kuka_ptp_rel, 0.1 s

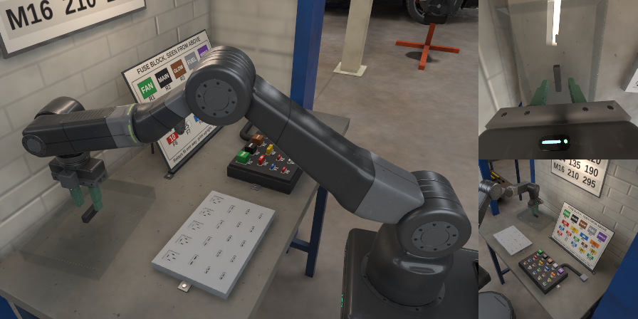R joints -8 65 37 0 78 -82, 775 31 64, 0 0 -100, -100 0 0, 40. Torso joints 500. Base. Camera 250 571 653, 23 -79 -58, -96 -27 -1

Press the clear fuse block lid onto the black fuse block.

; hold
